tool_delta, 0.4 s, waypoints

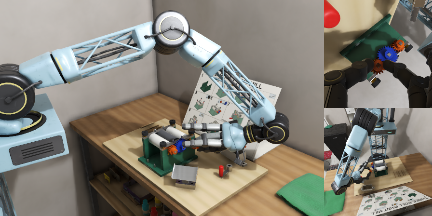R 104 610 1017, -87 38 32, -50 -73 -47, 15, tips 0 -19 175, 30 95 177, 0 19 178, -30 108 170. Base. Camera 720, -2 41 91, 100 6 0

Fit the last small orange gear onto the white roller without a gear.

R498501502500500499485t500516494m500467482r500500500 B500500500
